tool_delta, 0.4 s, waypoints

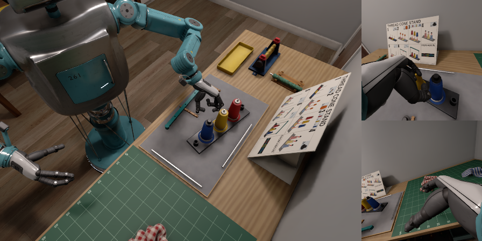R -361 651 269, 75 50 42, 49 0 -87, 96, tips 15 -12 123, 21 106 124, 4 106 125. L 118 713 506, 0 86 -52, -100 0 0, 15, tips 17 -27 107, 17 -69 108, 6 -45 70. Base. Camera 860, 1 84 55, 100 -1 0

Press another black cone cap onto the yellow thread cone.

R500500500 L356512502474492547502t500503500i499498499m500501504 B500500500
